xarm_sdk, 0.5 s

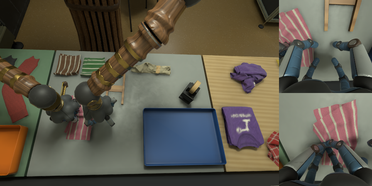R 705 -28 21, -1 0 -100, 71 70 -1, 0, tips 0 -6 181, 13 -1 179, 0 13 180, -14 2 180. L 709 133 52, 0 2 -100, -70 71 1, 73, tips 0 47 179, 46 0 179, 0 -46 178, -46 0 179. Base. Camera 890 266 800, -37 7 -93, 1 100 7
right.set_servo_cartesian([705.5, -27.9, 20.7, -179.7, -0.7, 134.6])
right.set_gripper_position(0)
right.move_thumb(0.0, -6.1, 181.2)
right.move_index(12.9, -0.6, 179.5)
right.move_middle(-0.4, 12.9, 179.9)
right.move_ring(-13.6, 2.2, 180.4)
left.set_servo_cartesian([709.1, 133.2, 52.5, 179.3, 0.8, -135.5])
left.set_gripper_position(318)
left.move_thumb(0.0, 46.6, 178.6)
left.move_index(46.3, -0.3, 178.5)
left.move_middle(0.2, -46.2, 178.2)
left.move_ring(-46.3, 0.0, 178.6)
base.move(0.0, 0.0, 0.0)

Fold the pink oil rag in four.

right.set_servo_cartesian([705.2, -28.9, 24.4, -190.4, -10.1, 135.6])
right.move_thumb(0.0, 22.7, 162.3)
right.move_index(-22.9, 0.3, 153.3)
right.move_middle(0.0, -22.6, 153.2)
right.move_ring(24.6, -0.1, 152.4)
left.set_servo_cartesian([706.2, 121.3, 49.0, 179.1, 0.2, -135.5])
left.move_thumb(0.0, 46.3, 178.6)
left.move_index(46.4, -0.3, 178.5)
left.move_middle(0.2, -46.3, 178.1)
left.move_ring(-46.4, 0.0, 178.6)
